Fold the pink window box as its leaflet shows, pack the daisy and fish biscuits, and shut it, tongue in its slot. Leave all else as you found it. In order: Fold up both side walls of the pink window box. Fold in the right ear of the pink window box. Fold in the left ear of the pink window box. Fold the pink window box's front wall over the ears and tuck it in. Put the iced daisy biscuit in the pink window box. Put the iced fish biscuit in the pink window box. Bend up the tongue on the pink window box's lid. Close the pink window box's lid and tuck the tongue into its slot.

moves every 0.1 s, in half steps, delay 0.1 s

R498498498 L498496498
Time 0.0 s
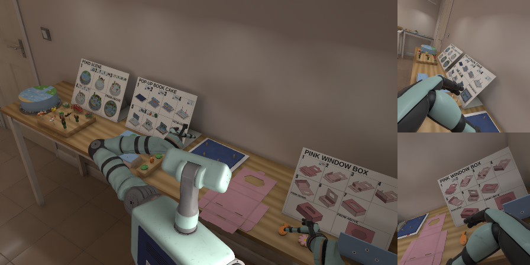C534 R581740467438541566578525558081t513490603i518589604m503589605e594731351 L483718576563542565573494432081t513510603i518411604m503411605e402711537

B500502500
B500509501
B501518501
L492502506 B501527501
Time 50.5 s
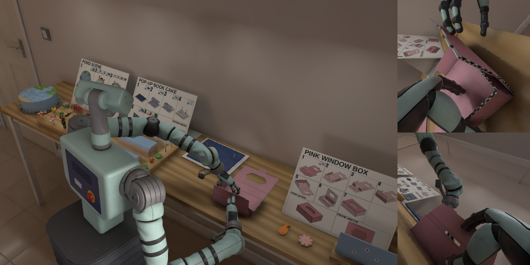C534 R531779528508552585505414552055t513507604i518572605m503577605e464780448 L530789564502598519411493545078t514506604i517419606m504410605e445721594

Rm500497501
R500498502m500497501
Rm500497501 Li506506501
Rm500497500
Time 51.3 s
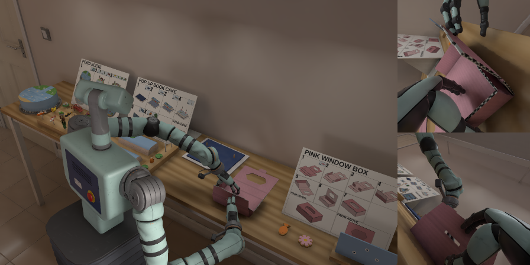C534 R531779529508552585505414552052t513507604i518572605m503571605e464780449 L530789564501598519411493545079t514506604i517419606m504410605e445721594

hold
Li506506501
Rm500501500 Li505507501
Lt499501500i505507502
Lt499501499
Lt499500499
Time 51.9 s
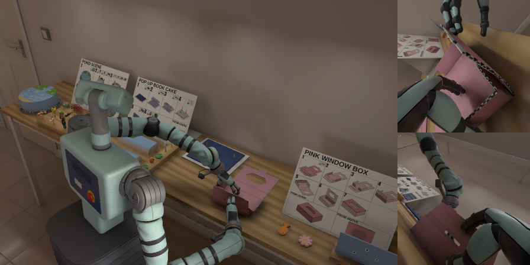C534 R531779528508552585505414552052t513507604i518572605m504571605e464780449 L530789564501598519411493545079t513507603i518419606m504410605e445721594

Rm500502500 Lt500501500i505507501
Lt500502501i505506501
Lt500502501
Rm499502501 Lt500501500i505505500
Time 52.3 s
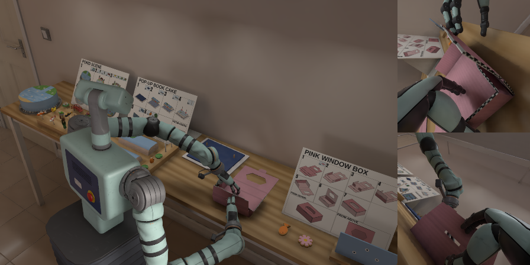C534 R531779528508552585505414552052t513507604i518572605m504571605e464780449 L530789564501598519411493545081t513509603i518420606m504410605e445721594

Lt500501500
Li505504500
Rm500502500 Li505505501
Lt501500500
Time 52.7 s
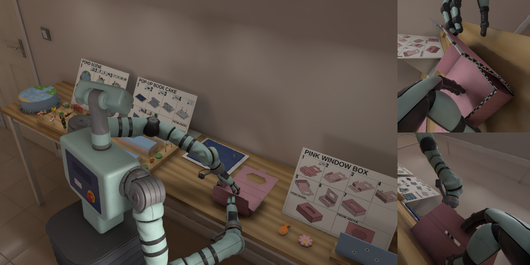C534 R531779528508552585505414552052t513507604i518572605m503572606e464780449 L530789564501598519411493545081t512511603i518419606m504410605e445721594

Lt501499500i505506502
Rm500503500 Li505507502
L494510498498502508500
L494510500489502511500
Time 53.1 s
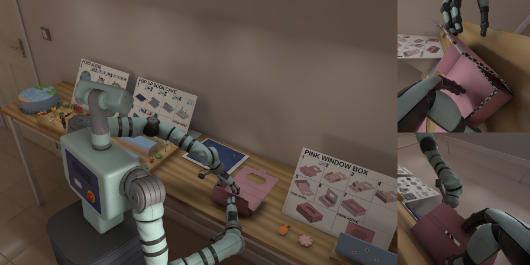C534 R531779528508552585505414552052t513507604i518572605m503572605e464780449 L530789564501598518411493545081t513511603i518420606m504410605e445721594

L494510500483500515500
L494510500481500517500i505505500
L494510500479500517500i504504500
L494510502481500515500e507514472
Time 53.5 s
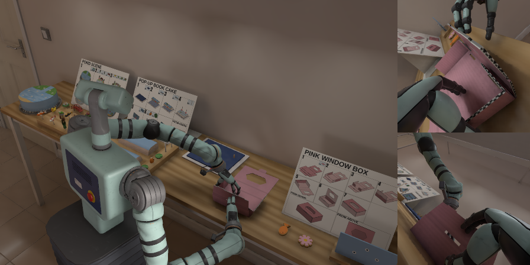C534 R531779528508552585505414552053t513507604i518572605m503572605e464780449 L530789564494600506411492545081t513511603i519420607m503410605e445724593

R504496504498498500500 L494510502485500513500t499500500i502501500e509504472
R512496509496494502500 Li498494500m502501502e505504478
R517496515496494502500 Li496490498
R517498521496498500500 L494510498i495490498
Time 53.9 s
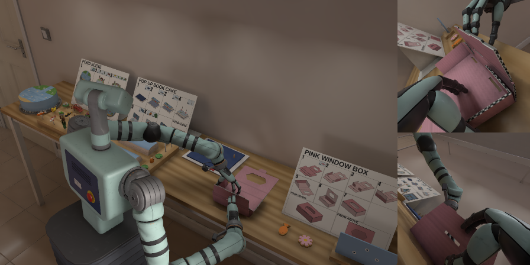C534 R533779530505553584504415553053t513507604i518572605m504573605e469779449 L530789564489599495411493545081t513511603i522419607m502409604e446725590

R515498521494500500500m500501501 Li497494498m503502502
R515498521490500501500
R513502519486502501500 Lm503502503
R511504517482506501500 Lt501499501
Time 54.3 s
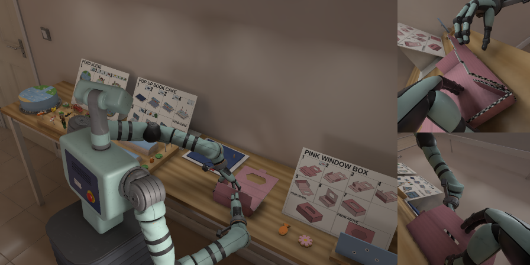C534 R536779534504558581504419558053t513507604i518572605m504572605e474778450 L530789564489599495411493545081t512511603i518412604m503410604e446725590

R507502510486506501500m499501500
Rm499500500
R502502502496502500500 Lm503502502
Rm499499500 Lt500496501m503503502
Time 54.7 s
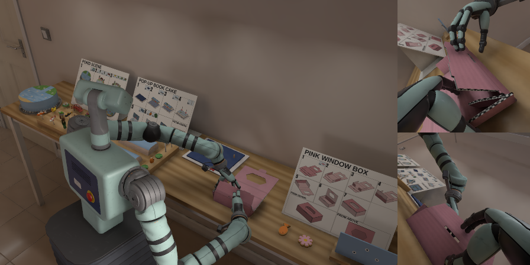C534 R537780535507564576506423564053t513507604i518572605m504573605e475777449 L530789564490599494411493545081t513513602i518411604m503409605e446725590

hold
Lt500496501
R496498494506498500500 Lm503504502
R489494483514494501500m499498500
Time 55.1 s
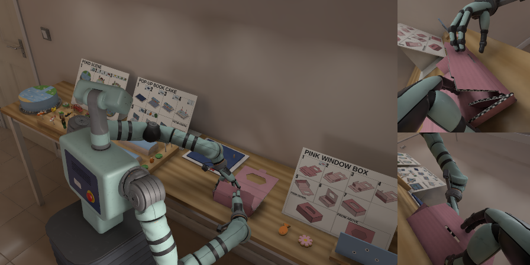C534 R537780535507565576506424564054t513507604i518572605m504574605e475777449 L530789564490599494411493545081t513510603i518411604m503409605e446725590

R485494473518494501500m499497500
R480496469516496499500 Lt500497500
R483498475512498499500m500499501 Lt500494501i500503501m503507501
R493498488 L494512494t500494501m503508501
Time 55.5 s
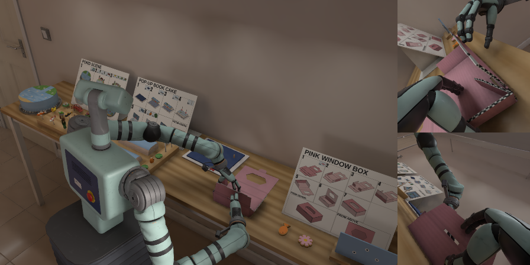C534 R533779530505555584503416555052t513507604i518572605m503571605e469779448 L530789564490599494411493545081t513508603i518411604m503410606e446725590

L496512494t499496502i500505501m501506500
R498498500 L498512492t499496501m500502500
Rm500501500 L498512492t500485501i500506501m500504501
Lt501474500i499511502m500506502
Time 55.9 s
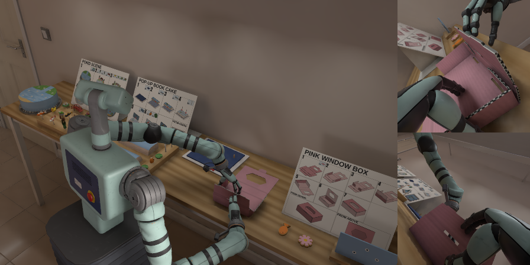C534 R533779529505553584503415553052t513507604i518572605m503571606e468779448 L531789563489599495411493545077t513505604i518417606m503415604e447726586

hold
Rm500502499 Lt500489500i500503501m501504502
L494510498t500496501i500497500m501503502
Lt500499500i500494499m501502502
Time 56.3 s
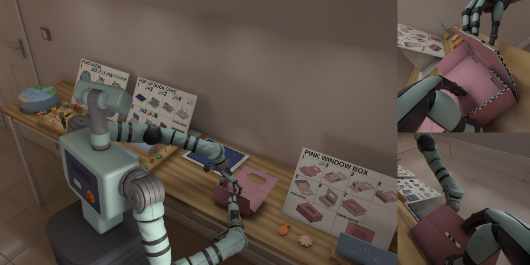C534 R533779529505553584503415553052t513507604i518572605m503571605e469779448 L531789563490599494411493545064t513495605i517424607m503413604e447726586

R502498500m500502500 Lt499501500i500493499
Lt499501500i500495499m501501502
Rm500502501 Lt499502500i500495499
R502498500 Lt499502500m501500501
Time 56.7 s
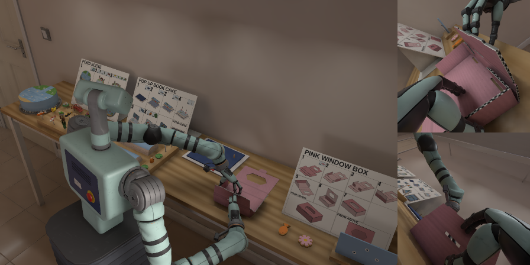C534 R533779529504553584503415553052t513507604i518572605m503572605e469779448 L531789563489599495411493545069t513498605i517418606m503413604e447726586

Rm500502501 Lt500502500i500498499
hold
Lm501499502
Li500497499
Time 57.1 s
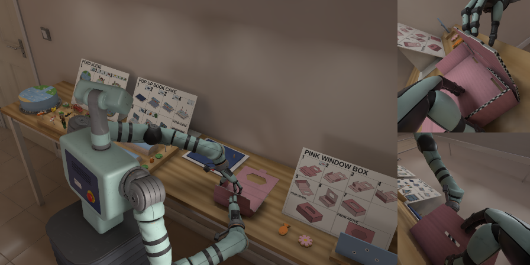C534 R533779529504553584503415553053t513507604i518572605m504572606e469779448 L531789563489599495411493545073t513501605i517418606m503414603e447726586

R502498502
R510498509498500500500m500501500 Lt500498500i500497499m501500502
R519500517496500502500 Lt500497501i500498500
R521500523492500502500 Lt500496500i500499500m501502502
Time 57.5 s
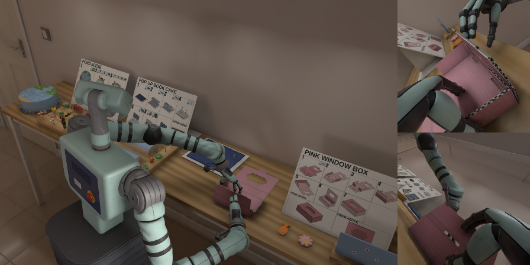C534 R535779531504555584503416554053t513507604i518572605m504573605e471779449 L531789563489599495411493545072t513500605i517417606m503413604e447726586

R519502523486500501500 Lm501501502
R515502519482506501500 Lt500495500i500502500m501502502
R511504517478512503500m498502500 Lt500497500i500501500
R505508514474518503500
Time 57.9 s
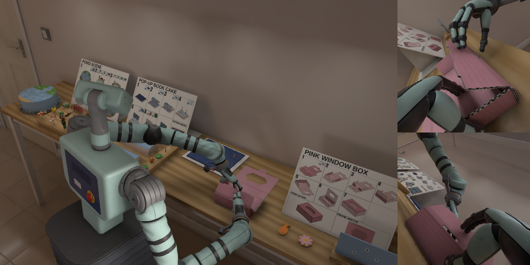C534 R538780535506565576506424564053t513507604i518572605m505572605e476777448 L531789563489599495411493545069t513498605i517418606m502413604e447726586

R501508512474522503500 Lt499500500
R500506508484514503500m498501501
Rm498500501 Lt500501500i500499500
Lt500501500
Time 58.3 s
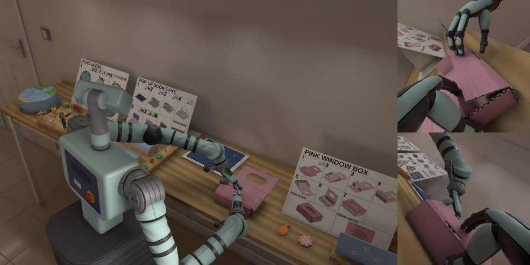C534 R538781536513573567514432572053t513507604i518572605m503574604e476776445 L531789563489599495411493545070t513498605i517417606m502413604e447726586

R502502502m499499501
R502504502496504502500
R496510502480516505500m499498501e497496490
R492514502465528510500m499498501e495496490 Li500499500
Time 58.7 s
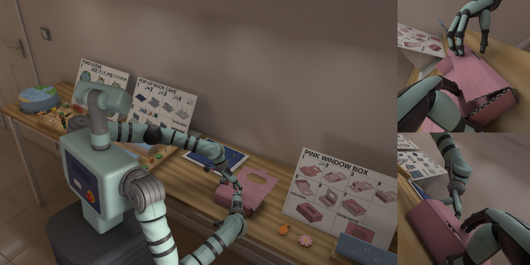C534 R538781536514575565516434573054t513507604i518572605m503575605e476776445 L531789563489599495411493545071t513499605i517416606m502413604e447726586

R490514501463534512500m500496501e492506508
R492514504463534514500t500503500m501499500e493516528
R498514508463530516500t500508500i500493501m501497500e506518544 L490510501t500503500m501501501
R501512512467526516500i500492501 L486510503t500507500i500498499m501500501
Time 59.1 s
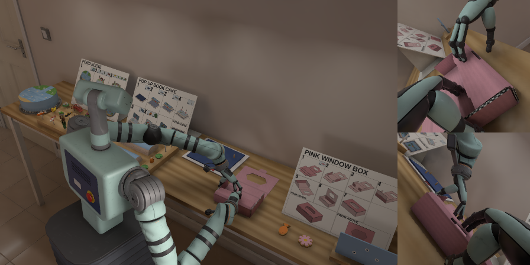C534 R536784535519591536542459581054t513509604i518575605m503577606e475778449 L531789563489599495411493545073t513500605i517416606m502412604e447726586

R503510510477518511500 Lt500509499i500497499
Ri500494500
Lm501503503
Lm501504503
